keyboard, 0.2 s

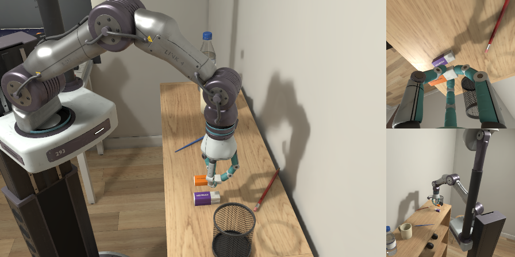R 55 547 575, -1 100 0, 58 1 -82, 18, tips 0 -15 122, 12 7 122, -16 9 123. Camera 1679, 0 58 81, 100 0 0

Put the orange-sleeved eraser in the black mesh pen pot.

> d2 r6 s7 k1 e1 l2 x15 middle 0 -1 0
